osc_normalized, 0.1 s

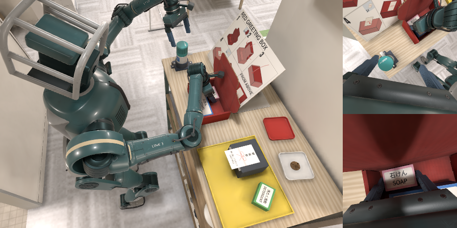R 559 78 26, 43 0 -90, -2 -100 -1, 82. L 459 289 227, 21 -26 -94, -77 -64 0, 110. Base. Camera 217 -519 878, 12 53 -84, 97 -25 -2

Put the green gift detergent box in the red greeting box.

[-0.003, -0.002, 0.027, 0.000, 0.000, 0.000, -0.67, 0.000, 0.000, 0.000, 0.000, 0.000, 0.000, -1.00, 0.000, 0.000, 0.000]
